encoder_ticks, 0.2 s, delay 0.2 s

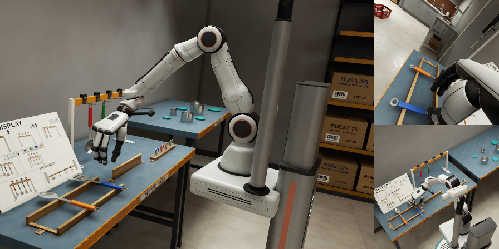R joints -10 22 113 -102 -63 77, 518 255 142, -1 15 -99, 3 99 15, 38, tips 21 37 176, 34 96 178, 9 96 177, -14 57 94, -30 55 84. Torso joints 502. Base. Camera -292 1181 595, 44 -87 -23, -87 -47 10
1936,2300,3337,883,1329,2925,38,21,37,176,34,96,178,9,96,177,-14,57,94,-30,55,84,502,0,0,2048

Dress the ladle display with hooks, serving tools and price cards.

1880,2379,3283,770,1368,2907,38,22,36,176,34,96,178,9,96,177,-14,57,94,-30,56,84,502,0,0,2048
